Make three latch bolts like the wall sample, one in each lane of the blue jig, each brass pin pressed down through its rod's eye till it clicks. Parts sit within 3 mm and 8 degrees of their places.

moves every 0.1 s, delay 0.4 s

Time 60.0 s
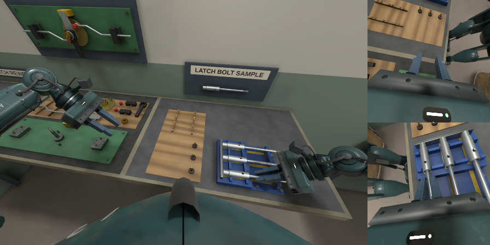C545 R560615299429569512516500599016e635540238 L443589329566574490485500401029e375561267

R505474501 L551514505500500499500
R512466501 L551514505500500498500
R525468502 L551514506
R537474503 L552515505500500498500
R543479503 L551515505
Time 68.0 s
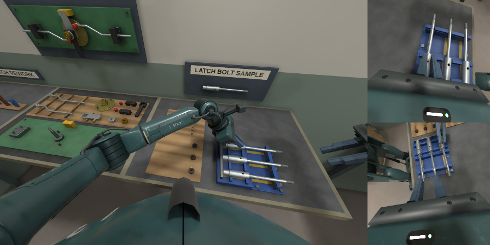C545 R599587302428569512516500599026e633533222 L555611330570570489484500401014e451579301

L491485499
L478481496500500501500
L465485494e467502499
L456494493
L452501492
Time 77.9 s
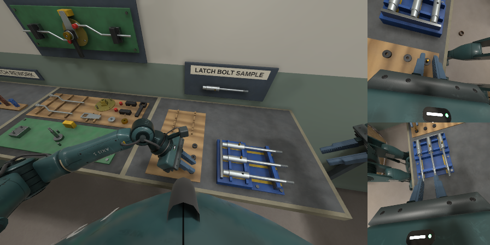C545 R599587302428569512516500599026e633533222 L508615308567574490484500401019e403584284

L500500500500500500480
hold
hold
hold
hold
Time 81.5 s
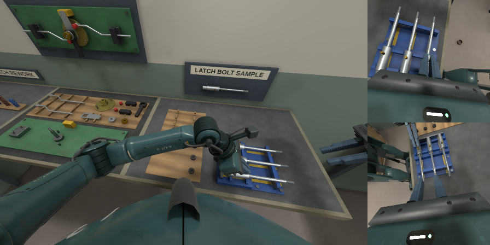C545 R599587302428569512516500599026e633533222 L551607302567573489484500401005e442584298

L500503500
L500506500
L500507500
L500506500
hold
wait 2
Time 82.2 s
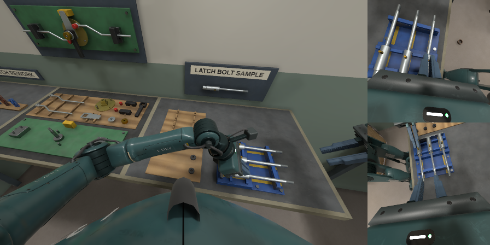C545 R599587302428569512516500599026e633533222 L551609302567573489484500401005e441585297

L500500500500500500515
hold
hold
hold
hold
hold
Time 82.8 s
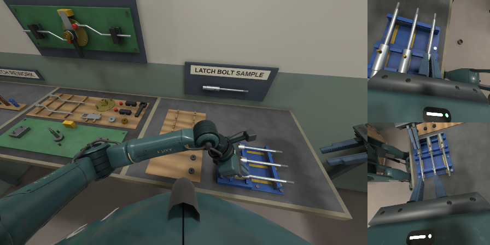C545 R599587302428569512516500599026e633533222 L551610302567573489484500401005e441585297

R497501500499500498474
R491503500499500495500
R481506500499500492500 L499497501
R470510500498500487500 L499490501
R463511500497500483500 L492482503
R461511500497501482500 L481476507
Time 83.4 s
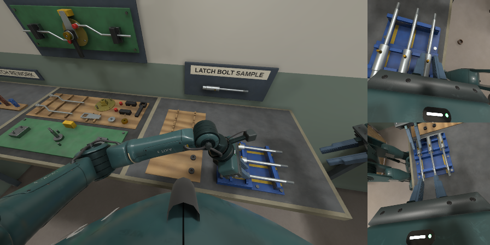C545 R598587302429570511516500599025e633533222 L551610302567573489484500401020e441585297

R460511499497501482500 L468476512
R460511499497500483500 L460480515
R461511500497500483500 L456484516
R461511501498501482500 L456485516
R462511500498501482500e488524566 L457486516
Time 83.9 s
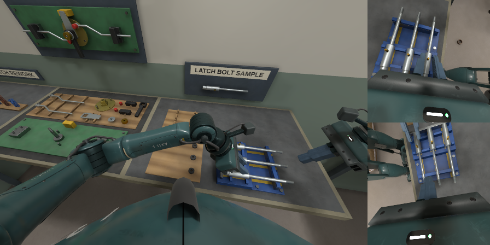C545 R580593301452587508516500599000e634534230 L545601304567573490485500401020e435581300

R462510500497501483500 L457486516
R465512500497501484500 L460487515
R471517499498501487500 L466489513
R481518499499500492500 L475492510
R492515499499500497500 L485495506
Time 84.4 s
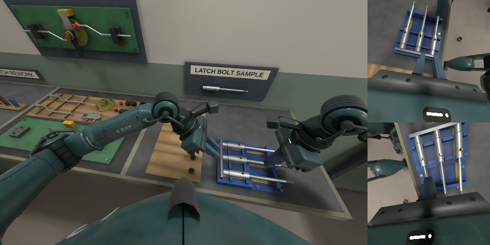C545 R561599301480598503516500599000e632544255 L524593312567573490485500401020e418577298

R499510499 L492497503
hold
hold
hold
R500504500
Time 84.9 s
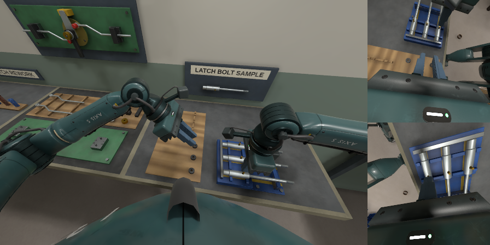C545 R548606300500600500516500599000e620553279 L507588318567573490485500401020e406573294

R501508500
R501510499
R501510499
R501512499
R502515499 L500501501
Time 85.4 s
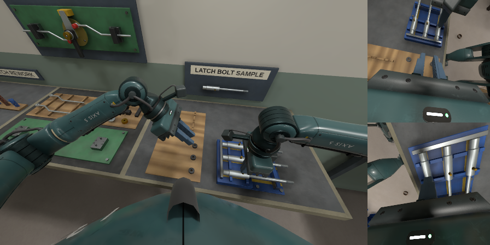C545 R548609300500600500516500599000e620554278 L506588318567573490485500401020e405573294

hold
hold
hold
hold
R502509499
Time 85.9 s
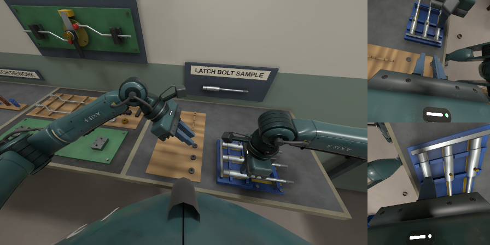C545 R549610301500600501516499599000e621555278 L506588318567573490485500401020e406573295

R502502500
R502495505
R503489513
R504489524
R505496532
R504503527
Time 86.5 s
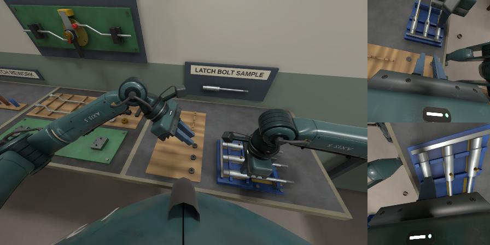C545 R549610300500600500516501599000e620554278 L506588318567573490485500401020e405573294

R503507517
R502509507
R500509502
R500508501
R500509500
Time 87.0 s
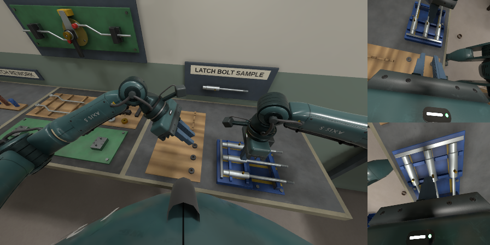C545 R551608313500600499516501599000e618554281 L506588318567573490485500401020e405572294

R500513499
R500515500
hold
hold
R500515499
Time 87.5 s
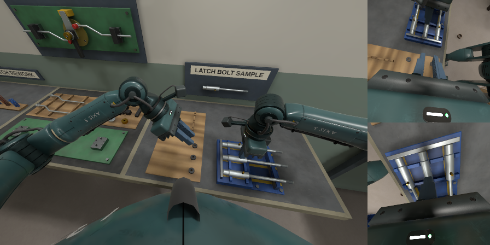C545 R551610315500600500516500599000e618555281 L506588318567573490485500401020e405573294

hold
hold
R500508500
R500501501
R501494506
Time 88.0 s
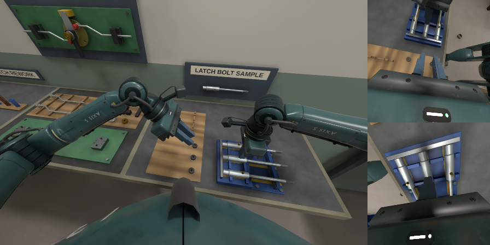C545 R551610315500600501516499599000e618555281 L506588318567573490485500401020e405573295

R502488513
R504490524
R505497532e492495511
R504504527
R503507517
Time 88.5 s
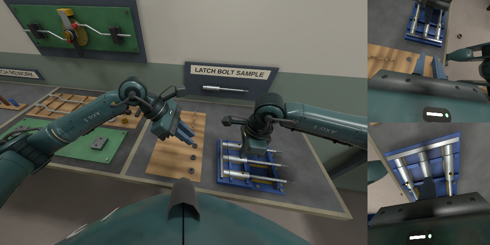C545 R551608316500600500516500599000e618553282 L506587318567573490485500401020e405572294

R502509508
R500508502
R500508500
R500509499
R501513499
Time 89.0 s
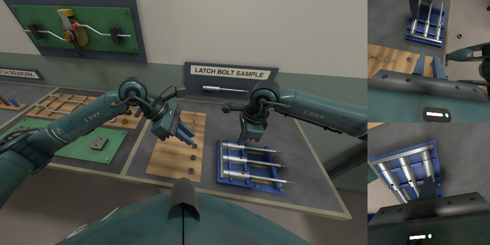C545 R553608328500600499516501599000e615553285 L506588318567573490485500401020e405573294

R501515499
R500515499
hold
hold
R501508499
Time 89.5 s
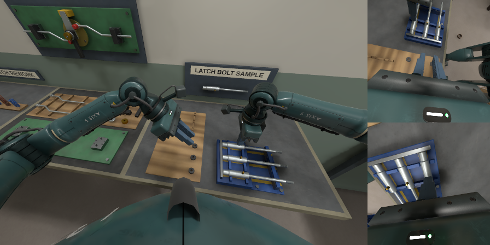C545 R553610329500600501516499599000e615554286 L506588318567573490485500401020e405573294

R503500498499500501540
R512486495500500505540
R522474491502500510540
R530474488503500514540
R536482487503500517540
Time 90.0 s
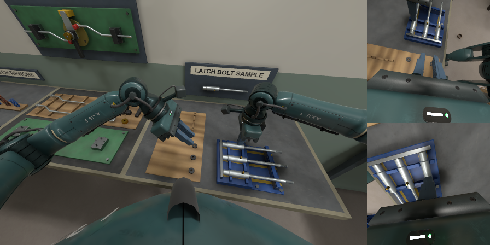C545 R553610329500600500516500599000e615554286 L506588318567573490485500401020e405573294

R539486486503499518540
R539487485503499518540
R538486485503500518540
R538486486502500518539
R539486486502500518500
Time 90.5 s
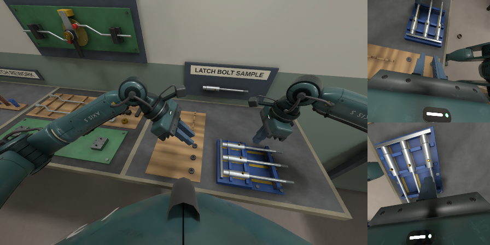C545 R566601324480598503516500599003e628548267 L506588318567573490485500401020e405573294

R538487486503499518500
R534488487503499516500
R529489489502500514500
R519492492501500510500
R511496495501499506500
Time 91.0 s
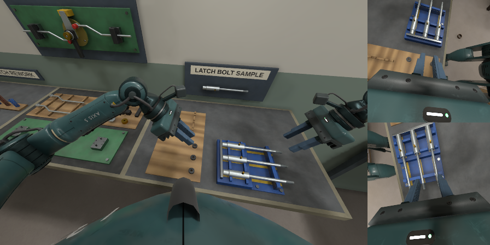C545 R589592316446583509517500599052e635536237 L506588318567573490485500401020e405573294

R505498498
hold
R500500500
hold
hold
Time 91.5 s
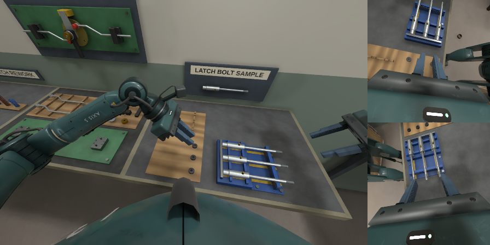C545 R601588312430571511516500599059e635534232 L506588318567573490485500401020e405573294

hold
hold
hold
hold
hold
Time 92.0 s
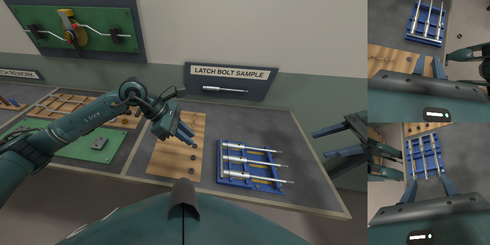C545 R601588312430571511516500599059e635534232 L506588318567573490485500401020e405573294

hold
hold
hold
hold
hold
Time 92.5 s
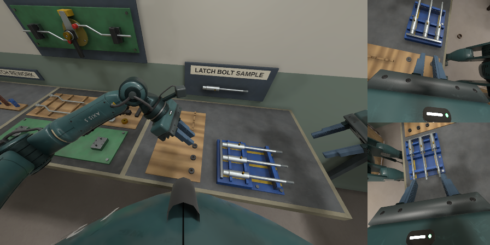C545 R601588312430571511516500599059e635534232 L506588318567573490485500401020e405573294

done
